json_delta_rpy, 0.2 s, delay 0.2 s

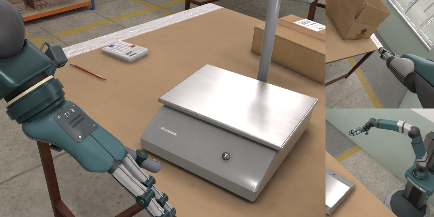R 295 -578 242, 0 0 -100, 36 -93 0, 28, tips 60 101 77, 25 138 103, 4 150 105. Camera 136 -887 605, 54 63 -56, 76 -65 0

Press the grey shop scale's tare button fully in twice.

{"arm": {"grip": 0.00, "thumb": {"thumb_x": -21.8, "thumb_y": -24.1, "thumb_z": -5.7}, "index": {"index_x": 0.8, "index_y": -15.9, "index_z": -1.9}, "middle": {"middle_x": 1.3, "middle_y": -17.5, "middle_z": -30.1}}}
